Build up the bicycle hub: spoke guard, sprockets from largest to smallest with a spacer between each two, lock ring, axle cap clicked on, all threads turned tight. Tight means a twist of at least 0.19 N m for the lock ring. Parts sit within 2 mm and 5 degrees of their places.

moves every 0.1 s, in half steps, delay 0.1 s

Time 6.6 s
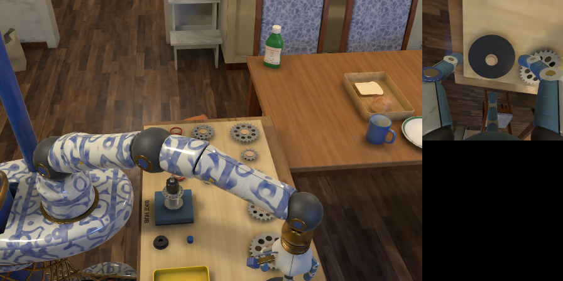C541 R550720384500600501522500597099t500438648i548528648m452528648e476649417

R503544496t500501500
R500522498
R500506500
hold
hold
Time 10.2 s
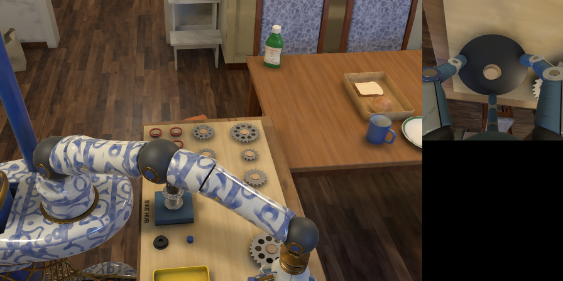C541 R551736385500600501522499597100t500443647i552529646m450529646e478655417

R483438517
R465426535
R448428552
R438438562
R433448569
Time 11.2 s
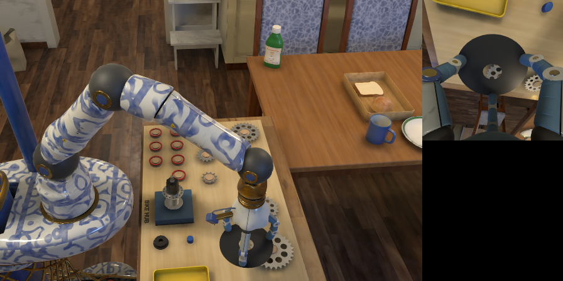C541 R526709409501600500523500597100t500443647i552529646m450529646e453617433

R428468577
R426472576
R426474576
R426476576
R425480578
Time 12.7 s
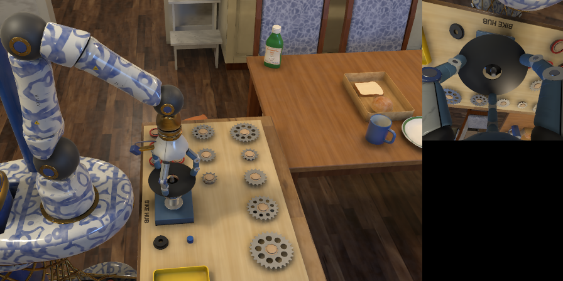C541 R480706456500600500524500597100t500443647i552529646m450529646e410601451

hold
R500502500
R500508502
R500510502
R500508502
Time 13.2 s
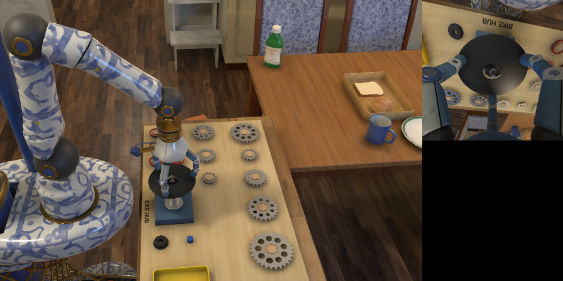C541 R479707456500600500524500597100t500443647i552529646m450529646e411601451

R500506500
R500506500
R500504500
hold
hold
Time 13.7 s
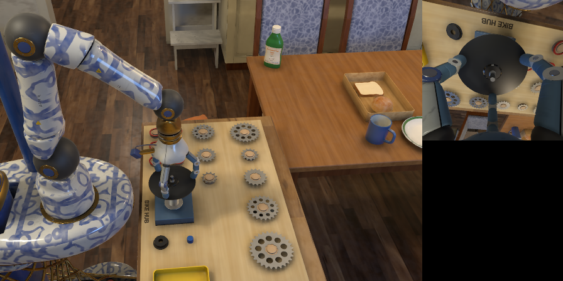C541 R479709456500600500524500597100t500443647i552529646m450529646e412601451

R500514500
R500528500
R500534498
R498530498m521488498
R500522500t500511500i483492500m515491500
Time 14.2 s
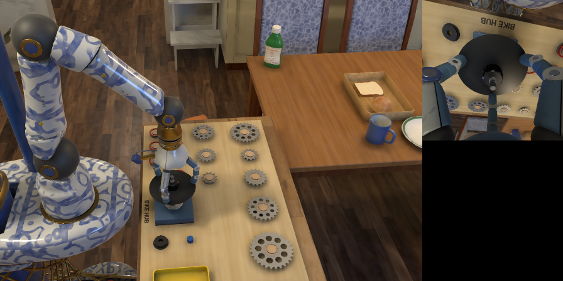C541 R479715456500600500524500597100t500443647i552529646m450529646e415601451

R500512500t500502501i494498501m504498501
Rt500495500i502502500m496502500
R500498502t500494500i503503500m495503500
R508486512i504503500
R523474520t500501500i499500500m501500500
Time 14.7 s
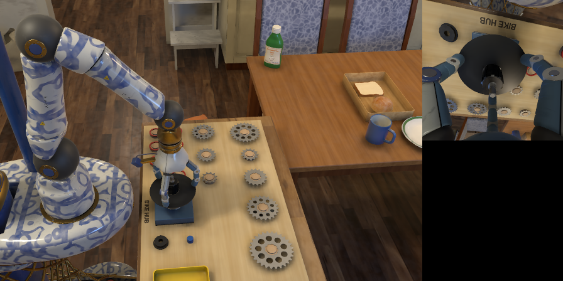C541 R479716457500600500524500597107t500438647i553531647m447530647e417602450

R554466518t500503500
R582470504i497498500
R600484483t500502500
R602498463
R599508448
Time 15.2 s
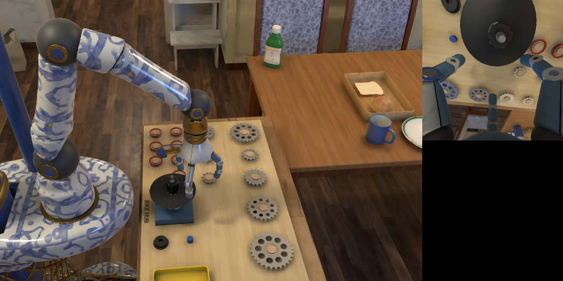C541 R498710458499600500524500597103t500441647i551530647m449530647e427603450

R596516442
R590522437
R589526434
R585530432
R584534429498502498500
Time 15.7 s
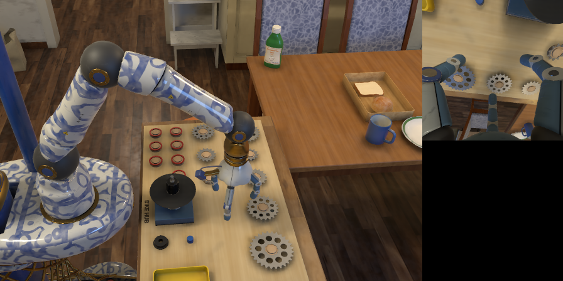C541 R523715442499600501524500597102t500441647i551530647m449530647e449613444

R582536429
R579540431
R570542435
R561542444
R542538459
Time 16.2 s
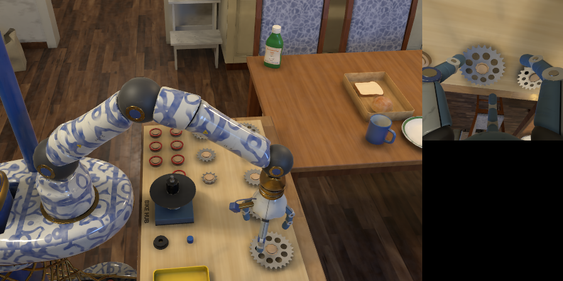C541 R543725425499600501525500597102t500441647i551530647m449530647e468629435

R525532474
R510518488
hold
R500500500
hold
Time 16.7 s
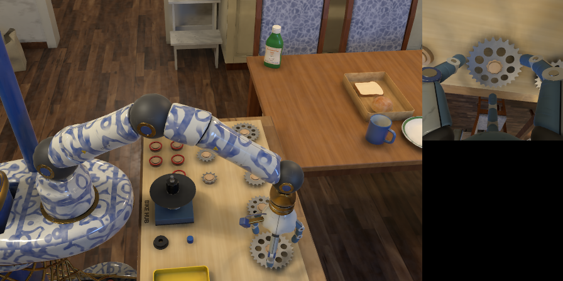C541 R548731421500600500525500597102t500441647i551530647m449530647e474637432

R500502502
R499520504
R499536506500498500500
R499530506
R499514504
Ri499499500m501499500
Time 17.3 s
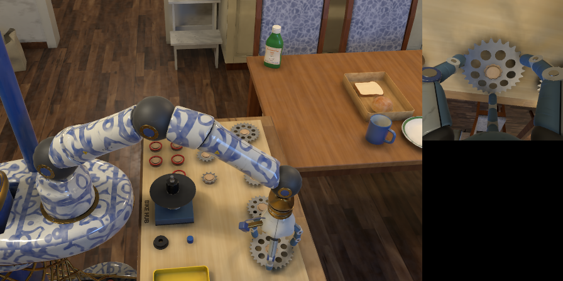C541 R548736422500600500524500597102t500441647i551530647m449530647e475638432

Rt500504500i494497500m506497500
Rt500507500i489494500m510494500
Rt500509500i487493500m512493500
Rt500513499i482490498m518490498
R500502498t500513499i480489498m519490498
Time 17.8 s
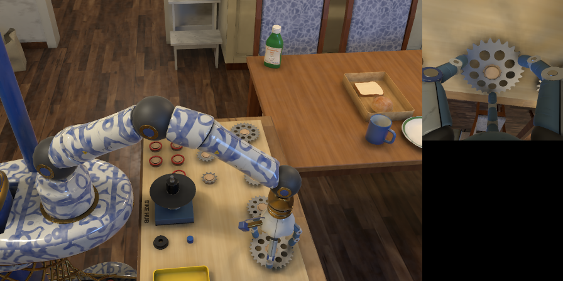C541 R548736422500600500524500597094t500445647i549528646m453527647e475638432

hold
Rt500513499
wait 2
R498484500
R491462503
R471438513
R451424526
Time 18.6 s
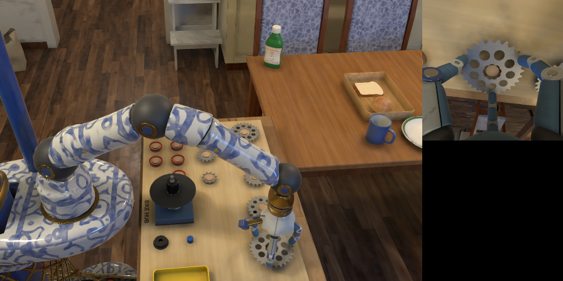C541 R547733422500600500524500597093t500446647i548527647m453527647e473636433

R435424535
R428432540
R422440541
R417444542
R415450544
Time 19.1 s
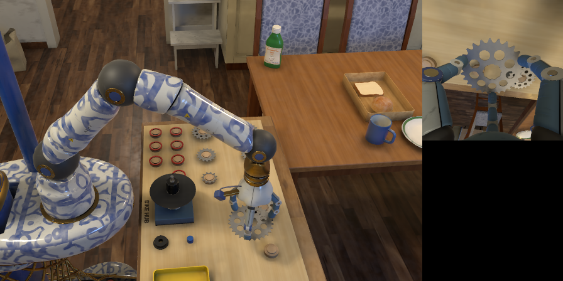C541 R530715431501600500524500597093t500446647i548527647m453527647e456618438

R413454545
R410456547
R410460549
R410464549
R408470549
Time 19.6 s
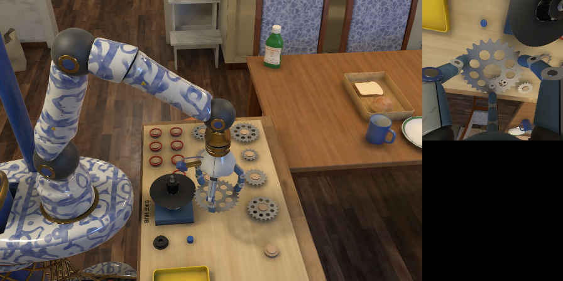C541 R507703442501600499524500597093t500446647i548527647m453527647e433605445

R406478548
R408488549
R421508543
R437528534
R464536520
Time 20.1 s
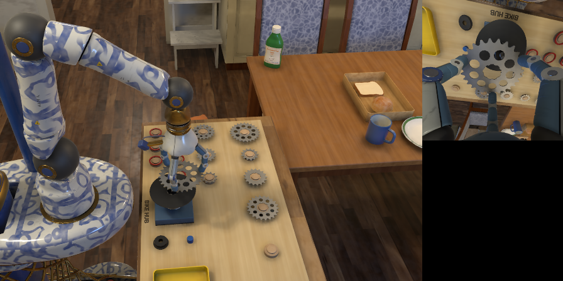C541 R484699454501600499524501597093t500446647i548527647m453527647e410601451

R486534508
R498520502
hold
R500500500
hold
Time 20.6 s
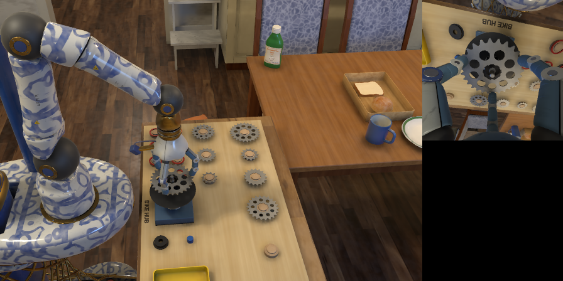C541 R479706457500600500524501597093t500446647i548527647m453527647e410601451

hold
R500504500
R500510500
R500510500
R500508500
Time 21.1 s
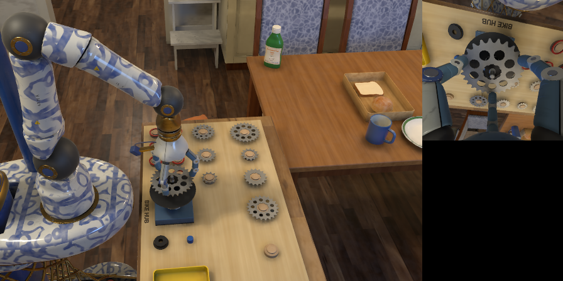C541 R479707457500600500524500597093t500446647i548527647m453527647e411601451

R500506500
R502506500
hold
hold
hold
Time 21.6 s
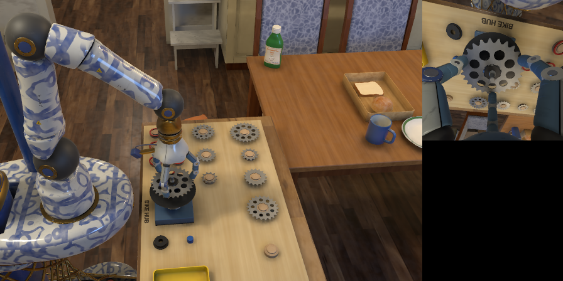C541 R479709457500600500524500597093t500446647i548527647m453527647e412601451

R500512500
R498526500
R500532500
R500530500
R500520500t500509499i485492499m513493499
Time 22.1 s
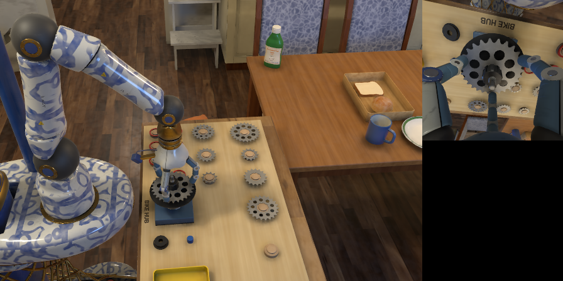C541 R479714457500600500524500597093t500446647i548527647m453527647e415601451

R500510500t500501500i496498500m503499500
R498504500t500495500i503502500m496503500
R498498498500502500500t500494500i504503500m495503500
R500478500500506500500t500494500i505504500m494504500
R502454502500508500500t500504500i497499500m502499500
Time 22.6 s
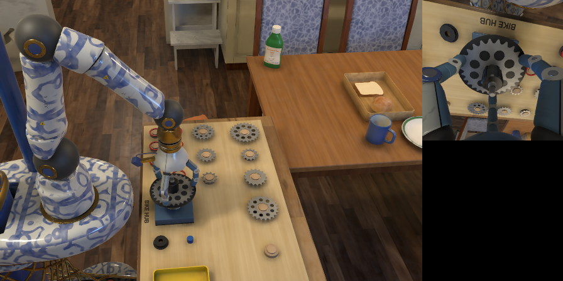C541 R479716456500600500525500597101t500441647i551529647m450529647e417601450

R500426514500510500500t500512500i490495500m510494500
R503412531500514500500t500514500i490494500m510494500
R505434562500516500500i490494500m510494500
R507472589502516500500i490494500m510494500
R507518597502516500500t500504500i490494500m510494500
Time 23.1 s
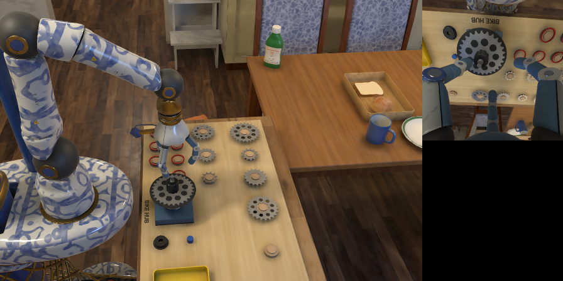C541 R480699466501600499536500593077t500454647i541524647m459523647e407601452

R506554590500516500500t500509500i490494500m511494500
R505582576500516500500t500512500i489494500m511494500
R505596562502516500500t500512500i495497500m505497500
R503598543502516500500t500506500i495497500m505497500
R501592527502516500500t500505500
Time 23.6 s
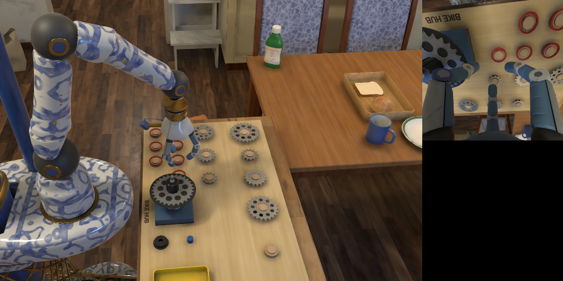C541 R481716486500600499549501587048t500467647i528516647m472516647e423603454

R500572514502512498500t500504499i494497498m506496498
R499550506500510498500t500502500i499499500m501499500
R498526502t500501500
hold
R500500498m499501500
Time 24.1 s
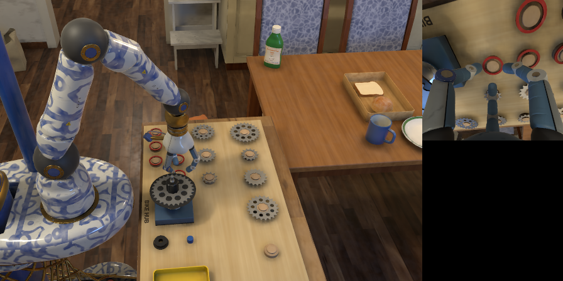C541 R481731489500600500557500582041t500471647i525514646m476514647e437607457

hold
R500504500
R498522500
R496538501
R498530502
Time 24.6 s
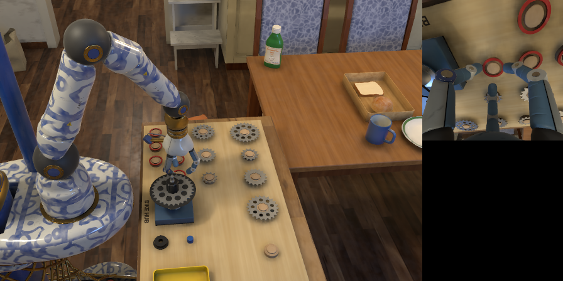C541 R481734489500600500557500582042t500471647i525514647m475514646e438607458

hold
hold
Rt500503500i497499500m502499500
Rt500505500i495498500m504498500
Rt500505500
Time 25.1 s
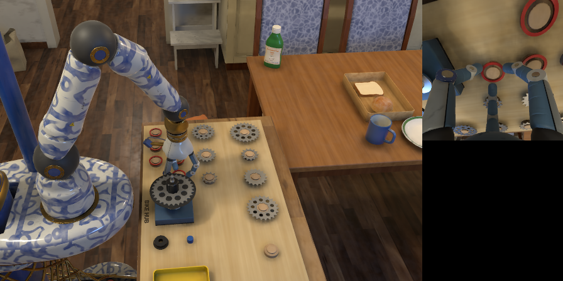C541 R481736489500600500557500582039t500472647i524514647m476514646e441609459

Rt500505500i498499500m504498500
Rt500502499i497498499m502498499
Rt500505498i492495497m507496497
hold
Rt500505498m507497498
Rt500504499i494496498m507497498
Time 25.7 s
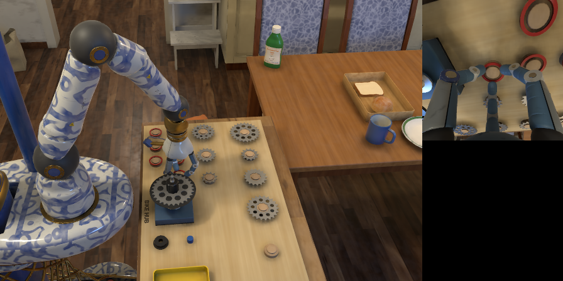C541 R481736489500600500557500582028t500479645i519511646m480511646e441609459

Rt500505498i493496497m508496497
Rt500506498i491495496m509495496
R498500500i490494496m510495496
R498482500500496500500t500507497i489494495m511494495
R500458498500492500500
R500430488500488500500
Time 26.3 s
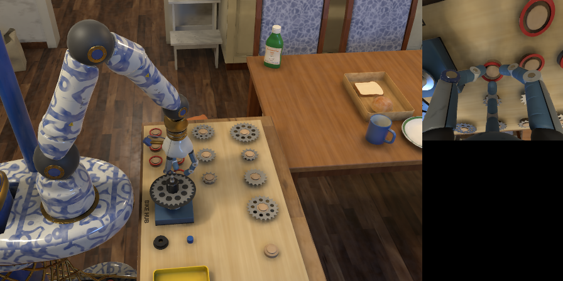C541 R480733489500600500555500583028t500478646i519511646m480511646e440608458

R498412475500486500500
R497404459502484500500
R498408445502484502500
R498414433500484502500
R497422424500482502500
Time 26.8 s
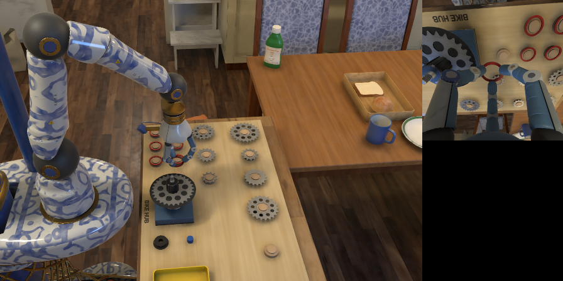C541 R480711479500600501544499590028t500478646i519511646m480511646e420602453

R495434416500482500500
R495452414498484500500
R497488426498484502500
R498524443498486502500
R500540467498488502500
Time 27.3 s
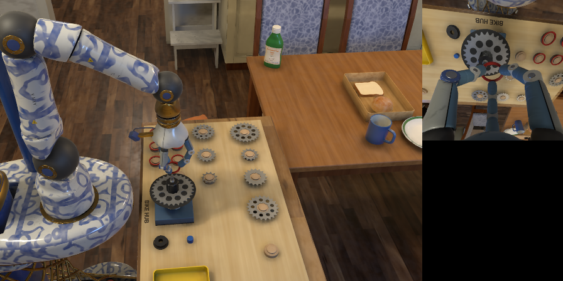C541 R479700459500600501529499596028t500478646i519511646m480511646e406601452

R500536488498490500500
R500522498
R500508500500498500500
hold
hold
R500504500
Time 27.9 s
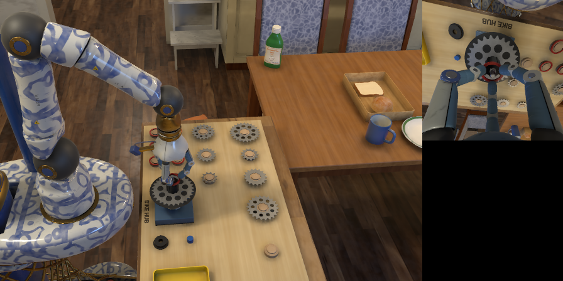C541 R479706456500600500524500597028t500478646i519511646m480511646e410601451

R498510502
R498512502
R500508500
R502506500
R500506500
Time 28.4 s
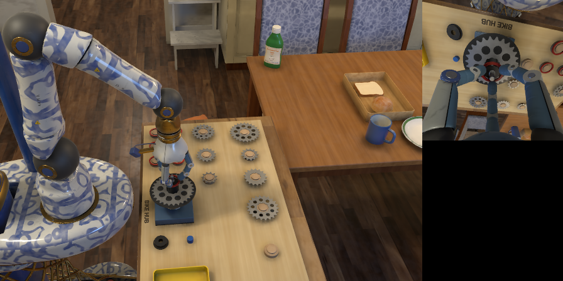C541 R479708457500600500524500597028t500478646i519511646m480511646e411601451

R500504500
hold
hold
R500502500t500506498i491495496m510495496
Rt500501499i497498498m504499498
R500502500t500494500i504503500m497502500
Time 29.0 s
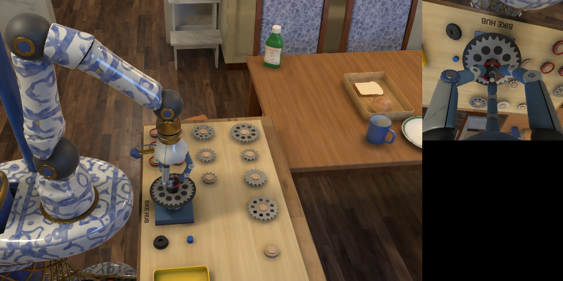C541 R479709457500600500524500597028t500478646i519511646m480511646e412601451

R500498500t500495501i504503501m497502501
R500482502t500490501i510506501m491506501
R501460506t500487501i512507501m488507501
R509444530t500484500i515508500m485508500
R519440556t500483500i516509500m484509500
